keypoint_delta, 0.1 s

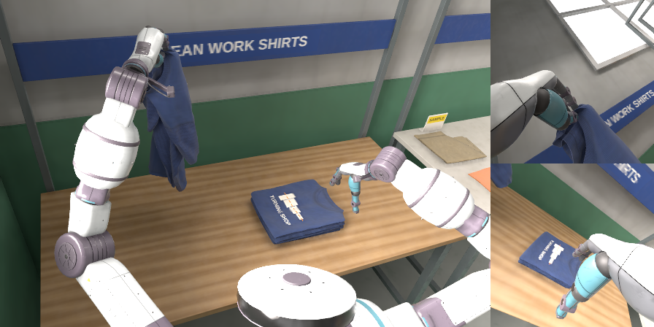R 423 948 1054, 0 100 0, -34 0 94, 119, tips 21 -14 152, 30 130 154, 6 130 155. L -204 498 1127, 7 49 87, -4 87 -49, 1, tips 21 -47 152, 32 -67 155, 6 -68 155. Base. Camera 1262, 5 62 78, 100 -8 0

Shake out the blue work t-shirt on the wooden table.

R500500500 L500500499501496503500504499t504472488i497519491m501510495 B500500500
